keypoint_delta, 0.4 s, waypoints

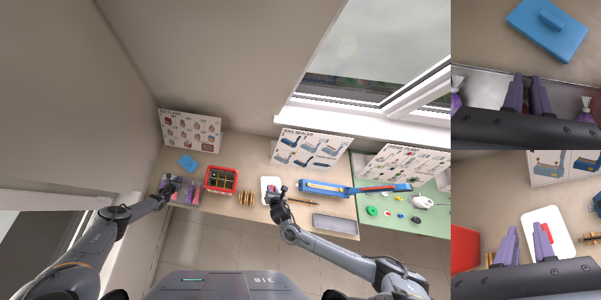R 261 867 107, 11 77 63, 99 0 -17, 26. L -323 1052 196, 11 79 61, 98 0 -18, 16. Base. Head 0 69. Camera 1074, 0 93 36, 100 0 0

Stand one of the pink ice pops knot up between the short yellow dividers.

R500500500 L500480496495500501504500499 B500500500
